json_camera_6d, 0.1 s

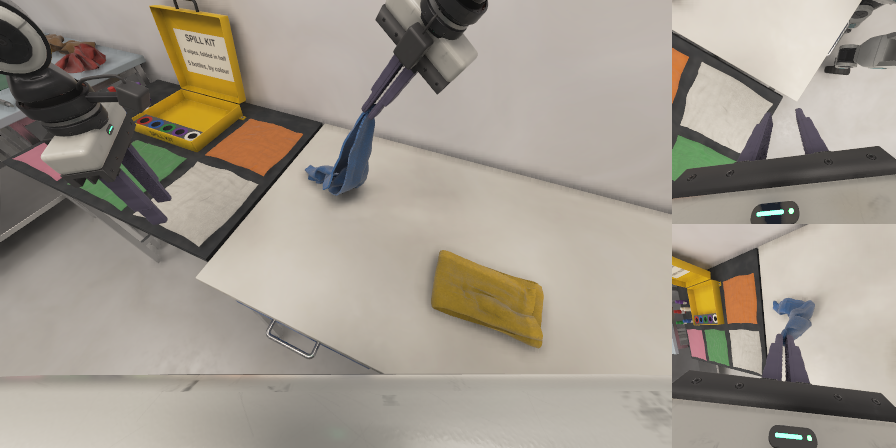R 67 -213 444, -36 22 91, 68 72 10, 6. L -321 -32 439, 0 58 82, 24 79 -56, 42. Base. Head 0 54. Camera 1351, 0 -58 -81
{"right": {"position": [0.067, -0.213, 0.444], "rotation": [0.634, -0.654, 0.413, 0.683, 0.724, 0.098], "gripper": 0.006}, "left": {"position": [-0.321, -0.032, 0.439], "rotation": [0.970, -0.199, 0.142, 0.244, 0.791, -0.561], "gripper": 0.042}, "base": [0.000, 0.000, 0.000], "head": [-0.002, 0.950]}

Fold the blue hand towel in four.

{"right": {"position": [0.067, -0.227, 0.402], "rotation": [0.636, -0.659, 0.401, 0.660, 0.734, 0.160], "gripper": 0.000}, "left": {"position": [-0.321, -0.032, 0.439], "rotation": [0.970, -0.199, 0.143, 0.245, 0.791, -0.560], "gripper": 0.042}, "base": [0.000, 0.000, 0.000], "head": [0.001, 0.950]}
